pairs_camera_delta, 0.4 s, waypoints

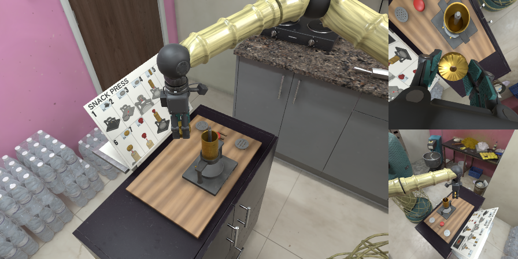R -40 -11 839, 5 69 72, 0 72 -69, 57. Camera 901, -5 -69 -72

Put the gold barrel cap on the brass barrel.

position x=+82 y=-30 z=-10 rotation rx=-0.3 ry=-6.0 rz=-7.0 grip=-14
